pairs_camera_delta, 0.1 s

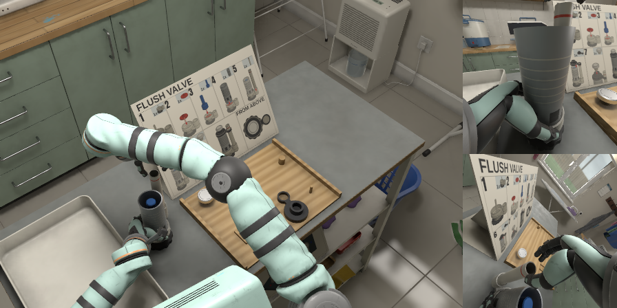R -189 37 1180, 0 67 74, 88 -35 32, 35, tips 12 15 105, 20 63 105, 6 63 105. L -198 196 1269, 48 12 87, 71 53 -47, 63, tips 13 -1 105, 18 -77 105, 3 -77 105. Base. Camera 1129, 0 -66 -75

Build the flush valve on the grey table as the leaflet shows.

R: position x=+21 y=-18 z=-20 rotation rx=+0.0 ry=-1.6 rz=-2.6 grip=+11 thumb thumb_x=+0 thumb_y=-8 thumb_z=+0 index index_x=+0 index_y=+8 index_z=+0 middle middle_x=-1 middle_y=+8 middle_z=+0 | L: position x=+0 y=+0 z=-1 grip=-15 thumb thumb_x=+1 thumb_y=-21 thumb_z=-1 index index_x=-1 index_y=+14 index_z=+0 middle middle_x=+1 middle_y=+7 middle_z=+0 | base forward=+0 left=+0 turn_left=+0.0
